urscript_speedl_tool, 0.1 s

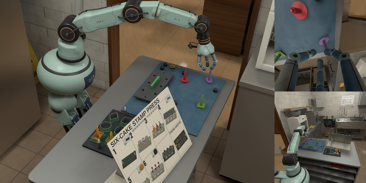R 397 1094 1653, 24 97 -4, 89 -20 41, 26, tips 0 -21 147, 18 10 147, -18 10 146. Base. Camera 1211, 1 61 79, 100 -2 0

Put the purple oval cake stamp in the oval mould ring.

speedl(in_tool([0.024, 0.060, 0.040, 0.00, 0.00, 0.00]), a=5)
rq_move(208)
set_thumb([0.000, 0.000, 0.000])
set_index([0.000, 0.000, 0.000])
set_middle([0.000, 0.000, 0.000])
set_base([0.000, 0.000, 0.00])
